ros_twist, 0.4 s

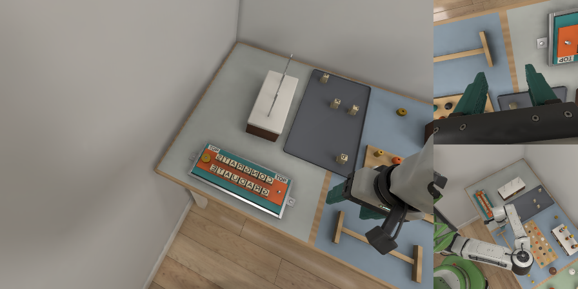R 626 -50 912, 0 0 -100, 26 97 0, 59. Base. Head 11 64. Camera 503 207 1351, 43 8 -90, 19 -98 0

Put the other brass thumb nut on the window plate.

twist: {linear: {x: 0.000, y: 0.000, z: 0.000}, angular: {x: 0.00, y: 0.00, z: 0.00}}
gripper: {position: 0.059}
cmd_vel: {linear: {x: 0.090, y: -0.256}, angular: {z: 0.004}}
head: {pan: 0.00, tilt: 0.00}
